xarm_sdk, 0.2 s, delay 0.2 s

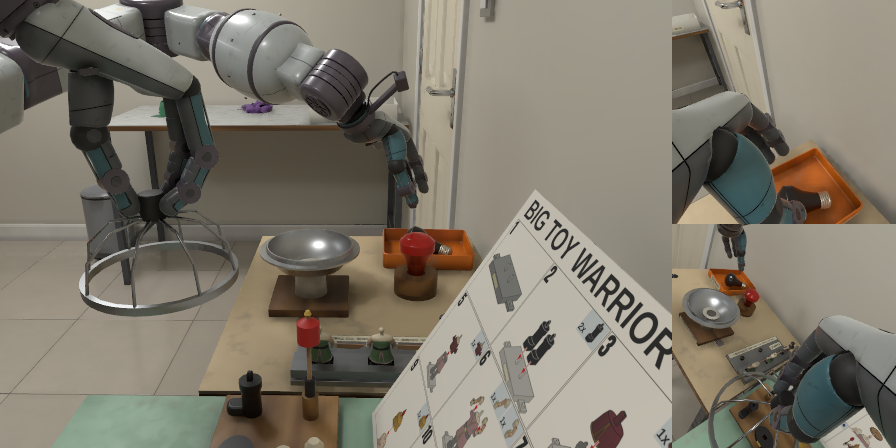R 522 79 270, 0 0 -100, 76 65 1, 14, tips 21 39 153, 30 74 155, 6 73 155. L 710 605 129, 43 -4 -90, -4 -100 2, 60, tips 22 -18 153, 30 -98 155, 5 -99 154. Camera 803 -352 416, -23 91 -34, 97 24 -1
right.set_servo_cartesian([521.6, 78.8, 269.7, 179.7, 0.1, 130.3])
right.set_gripper_position(98)
right.move_thumb(21.1, 39.3, 153.4)
right.move_index(29.8, 74.4, 154.7)
right.move_middle(5.8, 72.6, 154.6)
left.set_servo_cartesian([710.5, 604.6, 129.2, 178.6, -25.5, -2.0])
left.set_gripper_position(430)
left.move_thumb(21.8, -18.0, 152.9)
left.move_index(29.9, -98.4, 154.8)
left.move_middle(5.3, -98.6, 154.2)

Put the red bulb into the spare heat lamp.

right.set_servo_cartesian([521.7, 78.3, 270.0, 179.7, 0.1, 130.3])
right.set_gripper_position(0)
right.move_thumb(21.9, 52.5, 150.0)
right.move_index(29.3, 64.1, 151.8)
right.move_middle(5.6, 68.7, 152.7)
left.set_servo_cartesian([723.4, 540.8, 164.6, 178.4, -11.7, 2.7])
left.set_gripper_position(432)
left.move_thumb(21.6, -17.7, 152.8)
left.move_index(29.8, -99.0, 154.8)
left.move_middle(5.3, -98.9, 154.2)
